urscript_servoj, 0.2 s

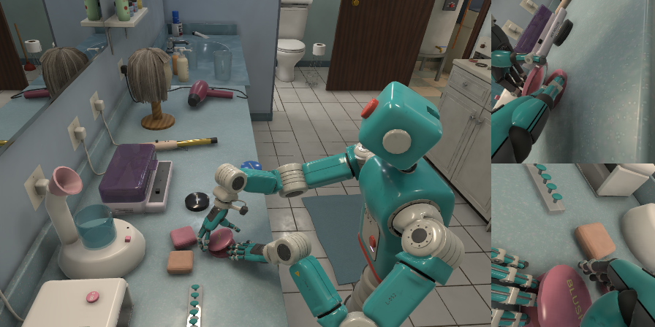R joints 71 8 -35 67 46 -92 15, 452 -27 850, -30 11 -95, 89 38 -24, 63, tips 10 -17 76, 13 79 78, 3 80 77, -8 79 75, -19 77 62. L joints 47 29 -46 117 36 -75 22, 374 18 811, 11 -8 -99, -79 60 -14, 20, tips 37 -69 49, 18 -94 64, 3 -102 66, -12 -95 65, -26 -81 57. Torso joints 255. Camera 452 565 1483, -7 -83 -56, -100 7 3
servoj([1.2333, 0.1408, -0.6031, 1.1667, 0.7986, -1.6096, 0.2697]) # right
rq_move(0) # right
set_thumb([0.010, -0.017, 0.076]) # right
set_index([0.013, 0.079, 0.078]) # right
set_middle([0.003, 0.080, 0.077]) # right
set_ring([-0.008, 0.079, 0.075]) # right
set_little([-0.019, 0.077, 0.062]) # right
servoj([0.8192, 0.5015, -0.8102, 2.0354, 0.6198, -1.3089, 0.3869]) # left
rq_move(176) # left
set_thumb([0.037, -0.069, 0.049]) # left
set_index([0.018, -0.094, 0.064]) # left
set_middle([0.003, -0.102, 0.066]) # left
set_ring([-0.012, -0.095, 0.065]) # left
set_little([-0.026, -0.081, 0.057]) # left
set_torso([0.255])

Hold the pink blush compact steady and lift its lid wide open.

servoj([1.1768, 0.1840, -0.5976, 1.2883, 0.8141, -1.5453, 0.1737]) # right
set_thumb([0.010, -0.018, 0.076]) # right
set_index([0.014, 0.082, 0.075]) # right
set_ring([-0.009, 0.079, 0.075]) # right
set_little([-0.019, 0.077, 0.061]) # right
servoj([0.8205, 0.4995, -0.8132, 2.0268, 0.6230, -1.3169, 0.3875]) # left
rq_move(237) # left
set_index([0.018, -0.093, 0.066]) # left
set_middle([0.000, -0.094, 0.074]) # left
set_ring([-0.012, -0.094, 0.066]) # left
set_little([-0.026, -0.081, 0.056]) # left
